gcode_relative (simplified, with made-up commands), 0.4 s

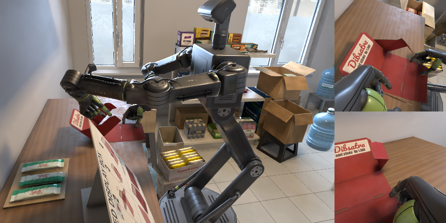R 417 -61 14, 41 50 -76, 78 -63 1, 36, tips 18 13 124, 16 83 125, 6 44 73, -10 41 65, -21 40 59. L 530 100 149, -73 0 -68, -44 77 47, 25, tips 15 -19 124, 15 -74 125, 6 -43 74, -9 -40 66, -21 -39 59. Base. Camera 500 1037 597, -22 -88 -42, -97 21 7

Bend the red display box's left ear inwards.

T1 G91 G1 X0.0 Y0.4 Z0.0 A0.0 B0.0 C0.0 S39.0
T2 G91 G1 X-20.2 Y-0.9 Z-18.1 A1.1 B-0.8 C2.3 S18.0
T2 M100 (thumb) 0.0 -5.6 -0.1
T2 M100 (index) 0.5 5.2 0.0
T2 M100 (ring) -1.0 0.1 -0.7
